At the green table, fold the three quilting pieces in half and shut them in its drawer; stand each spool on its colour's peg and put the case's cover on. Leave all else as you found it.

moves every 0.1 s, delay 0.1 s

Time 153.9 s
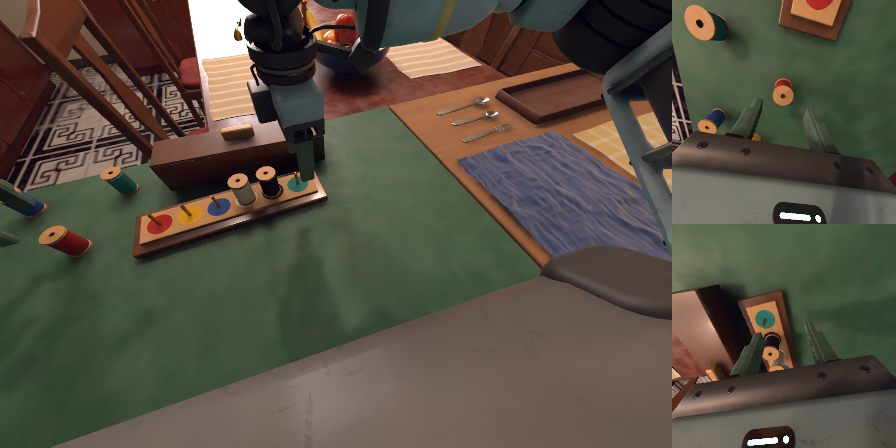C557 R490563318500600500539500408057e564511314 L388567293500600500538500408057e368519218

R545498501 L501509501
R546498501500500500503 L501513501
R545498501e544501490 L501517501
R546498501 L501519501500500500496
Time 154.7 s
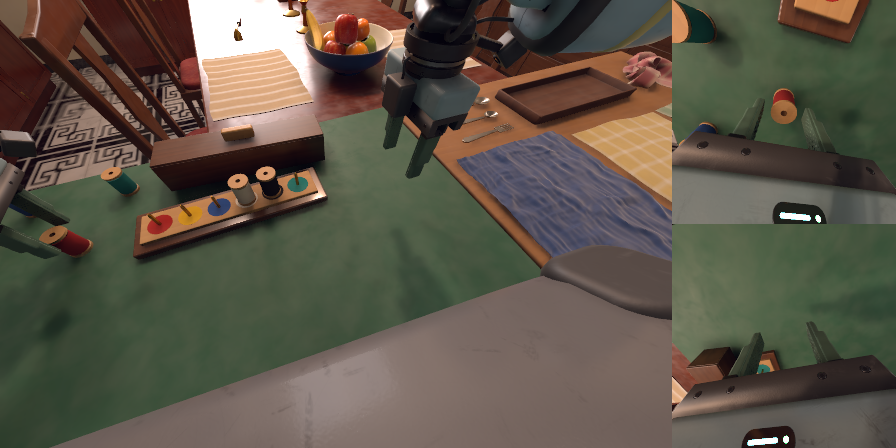C557 R529561319499600500538500408060e603515307 L389580294500600500538500408053e368524219

R527498500 L500512500
R520499500 L500509500
R513500500e511499492 L500506500
R507500500 L500503500
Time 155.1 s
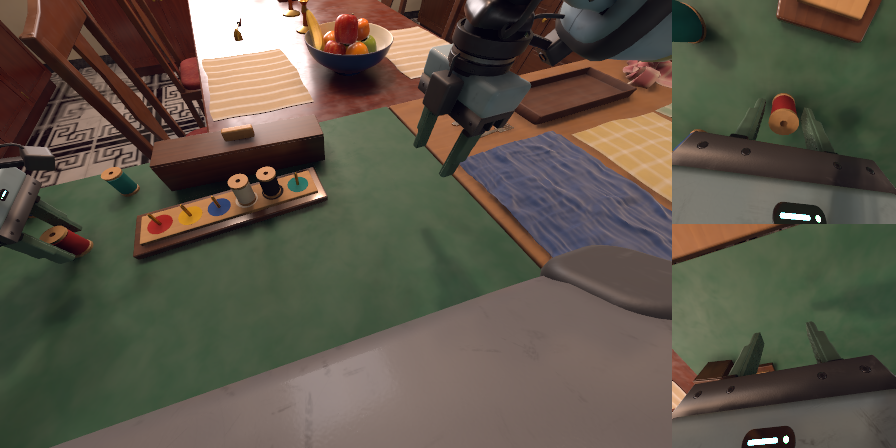C557 R539561319499600500539500408060e613518302 L389585294500600500538500408050e367526219

hold
hold
hold
L500500500500500500460
L500500500500500500460
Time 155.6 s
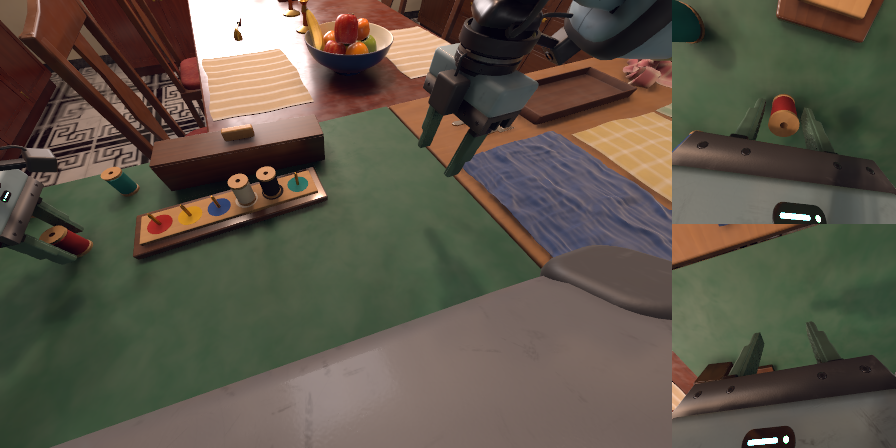C557 R541561319500600500539500408060e615517301 L389585294500600500538500408050e367526219

L500500500500500500460
L500500500500500500467
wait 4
L500497500
L500494500e501494500
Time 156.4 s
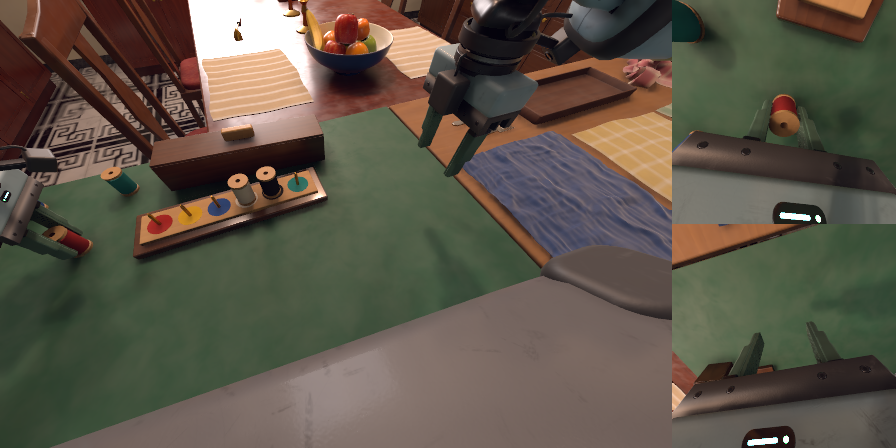C557 R540561319500600500539500408060e615517301 L389585294500600500538500408033e367526219

L500488500
L500482500
L502476500
L506473499
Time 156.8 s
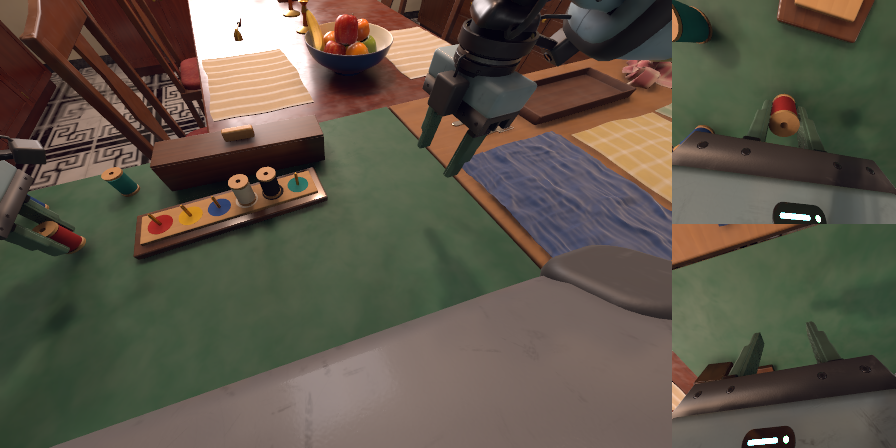C557 R540561319500600500539500408060e615517301 L389581294500600500538500408033e368524219

L514476498
L523481496
L529487494e504490505
L532492494e504491506
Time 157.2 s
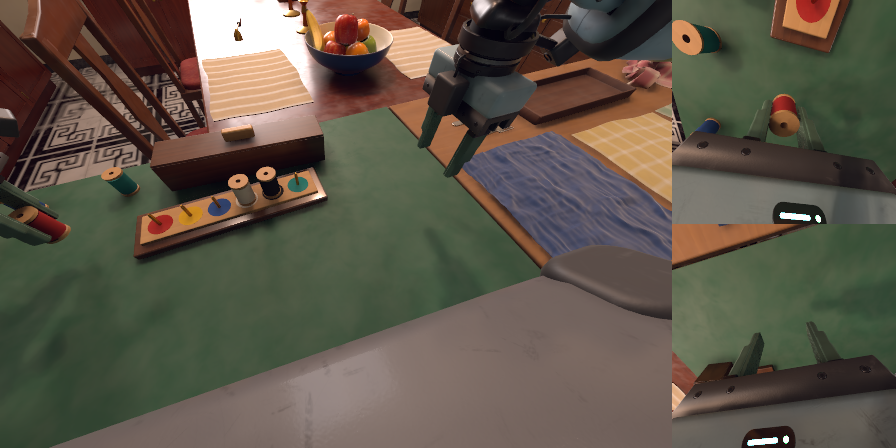C557 R540561319500600500539500408060e615517301 L393571293500600500538500408033e368521220

L533494494500499499500e504493507
L533495495e505493509
L533496497
L532497500
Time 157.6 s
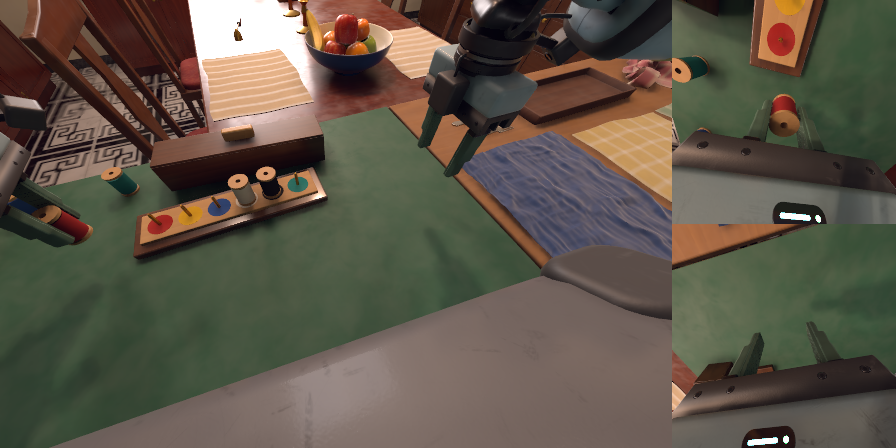C557 R540561319500600500539500408060e615517301 L407567290500600500539500408033e370517223

L530498502
L527500504
L522500504
L517500503e507495511
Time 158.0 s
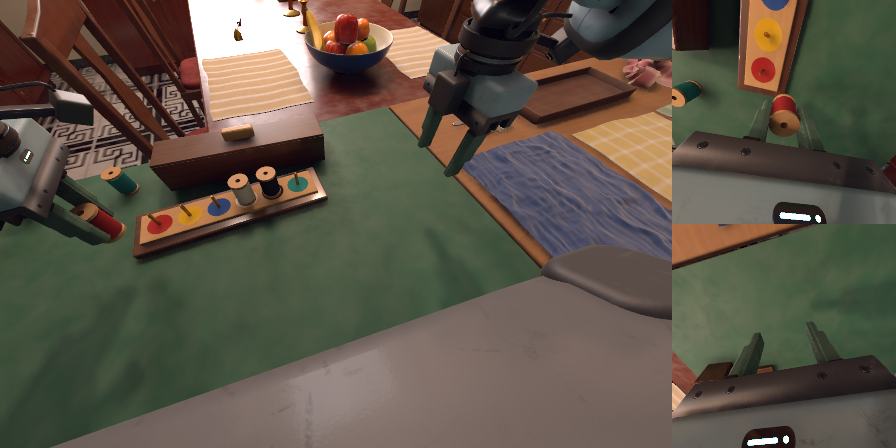C557 R540561319500600500539500408060e615517301 L420566290500600500539500408033e374514230

L511500502e505494506
L507500501
L503500501
hold
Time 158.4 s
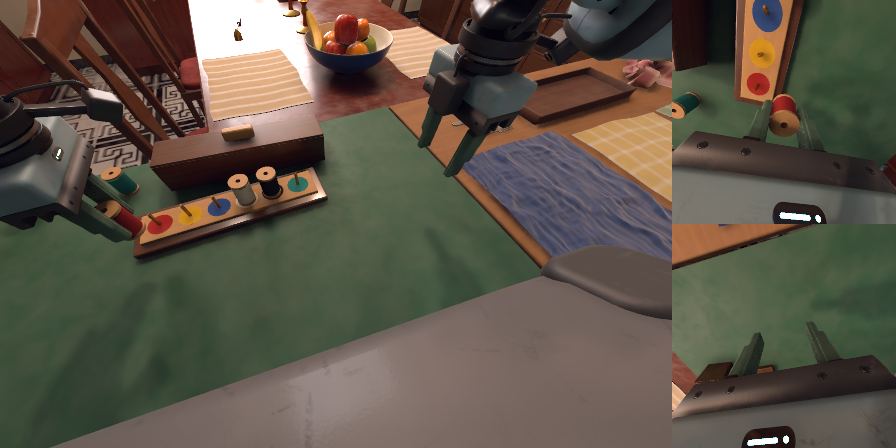C557 R540561319500600500539500408060e615517301 L427567292500600500539500408033e376513233

L500500500
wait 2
L499500501
L499500503
L498501505
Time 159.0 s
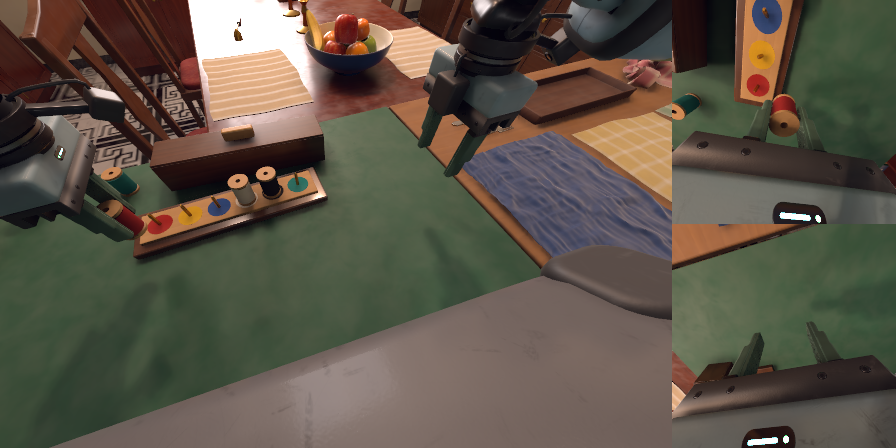C557 R540561319500600500539500408060e615517301 L427566292500600500539500408033e376513233

L497501507
L496501509
L495501512
L494502513500501501500
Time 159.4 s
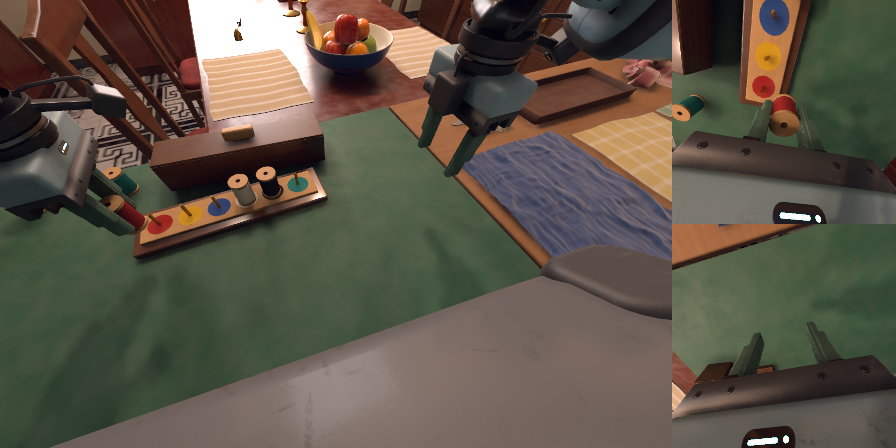C557 R540561319500600500539500408060e615517301 L426567295500600500539500408033e377513235

L494502513
L495502512
L495502511
L496503508
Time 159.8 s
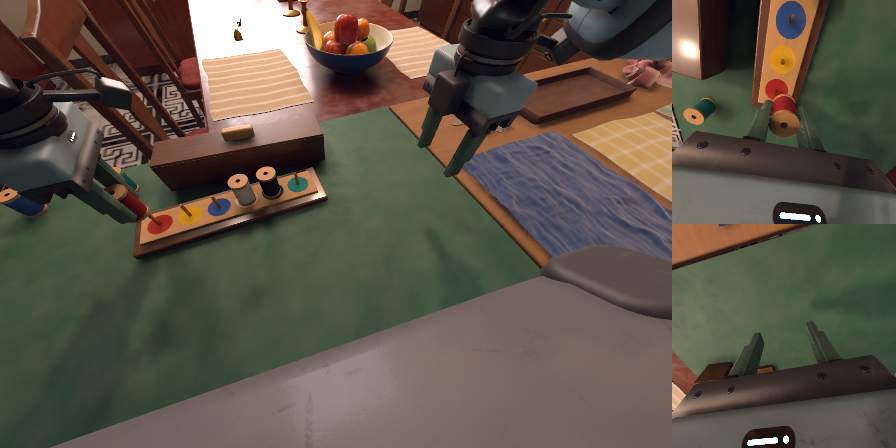C557 R540561319500600500539500408060e615517301 L424568300500600500538500408033e378514238

L498504505
L499503502
L500502501
hold
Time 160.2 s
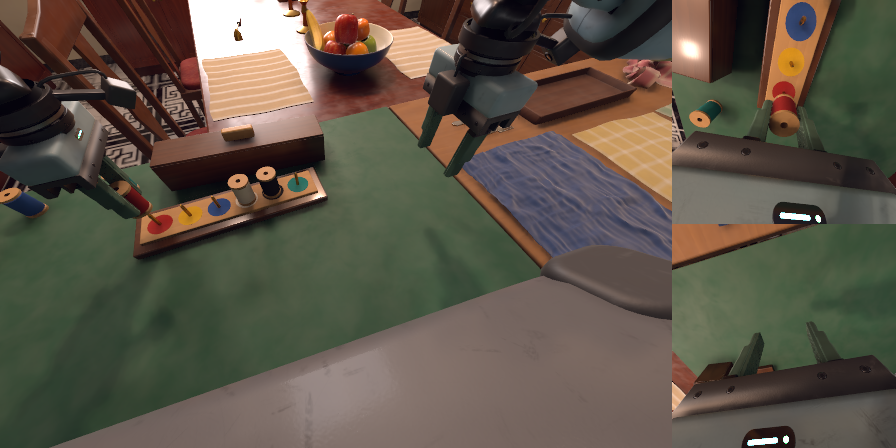C557 R540561319500600500539500408060e615517301 L423569303500600500538500408033e379515239

L500501500
hold
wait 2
L500501500
L500502500
